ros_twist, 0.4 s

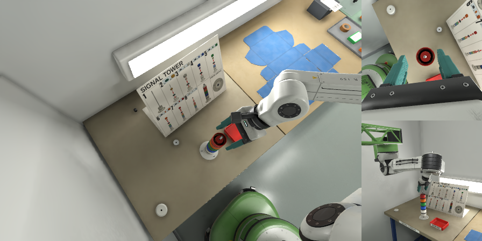R 594 -83 282, 19 45 -87, 92 -39 1, 64. Base. Camera 602 138 860, 22 -25 -94, -70 -72 2

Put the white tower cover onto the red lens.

twist: {linear: {x: 0.027, y: 0.175, z: -0.078}, angular: {x: -0.10, y: 0.04, z: 0.38}}
gripper: {position: 0.064}
cmd_vel: {linear: {x: 0.000, y: 0.000}, angular: {z: 0.000}}
